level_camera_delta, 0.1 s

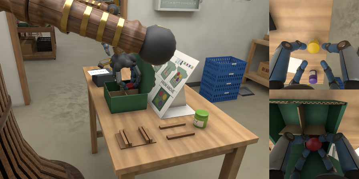R -12 418 970, 26 96 9, 42 -19 89, 49, tips 0 -36 178, 34 0 177, 0 33 178, -35 0 177. L -142 380 1453, 0 100 0, -90 0 44, 75, tips 0 47 179, 47 0 179, 0 -48 179, -47 0 179. Base. Camera 505, 2 42 91, 100 -4 0

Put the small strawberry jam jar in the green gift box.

R501503500500501500485t500508497i491500496m500490496r508500497 L500500500500500500501t500500500i500500500m500500500r500500500 B500500500
